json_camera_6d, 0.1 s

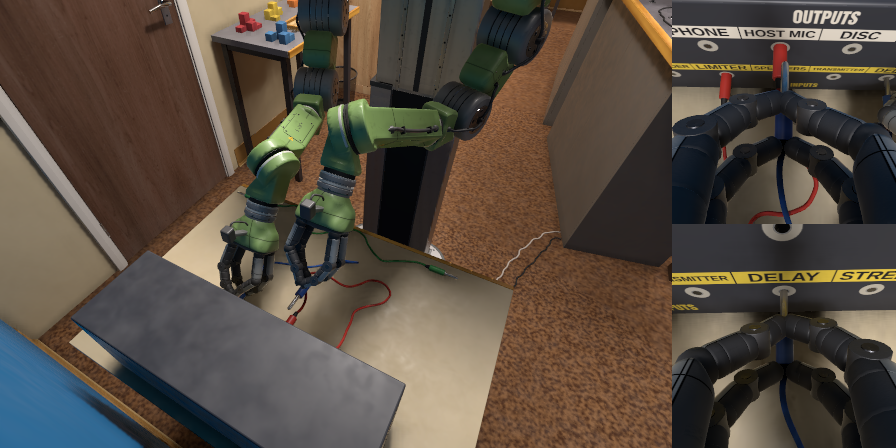R -186 128 696, -29 94 18, -88 -34 33, 0, tips 18 -3 145, 18 6 146, -18 9 146, -18 -8 146. L -48 89 602, -30 94 18, -88 -34 34, 0, tips 18 2 145, 18 -6 146, -18 -8 147, -18 8 147. Base. Camera 662, -2 -68 -73
{"right": {"position": [-0.186, 0.128, 0.696], "rotation": [-0.373, 0.067, -0.926, -0.881, -0.337, 0.331], "gripper": 0.000, "thumb": [0.018, -0.003, 0.145], "index": [0.018, 0.006, 0.146], "middle": [-0.018, 0.009, 0.146], "ring": [-0.018, -0.008, 0.146]}, "left": {"position": [-0.048, 0.089, 0.602], "rotation": [-0.381, 0.056, -0.923, -0.875, -0.344, 0.340], "gripper": 0.000, "thumb": [0.018, 0.002, 0.145], "index": [0.018, -0.006, 0.146], "middle": [-0.018, -0.008, 0.147], "ring": [-0.018, 0.008, 0.147]}, "base": [0.000, 0.000, 0.000]}

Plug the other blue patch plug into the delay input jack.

{"right": {"position": [-0.187, 0.130, 0.694], "rotation": [-0.372, 0.066, -0.926, -0.882, -0.337, 0.330], "gripper": 0.000, "thumb": [0.018, 0.028, 0.122], "index": [0.018, -0.039, 0.108], "middle": [-0.018, -0.037, 0.110], "ring": [-0.018, 0.036, 0.110]}, "left": {"position": [-0.048, 0.089, 0.602], "rotation": [-0.381, 0.056, -0.923, -0.875, -0.344, 0.340], "gripper": 0.000, "thumb": [0.018, -0.027, 0.123], "index": [0.018, 0.037, 0.111], "middle": [-0.018, 0.037, 0.111], "ring": [-0.018, -0.037, 0.111]}, "base": [0.000, 0.000, 0.000]}
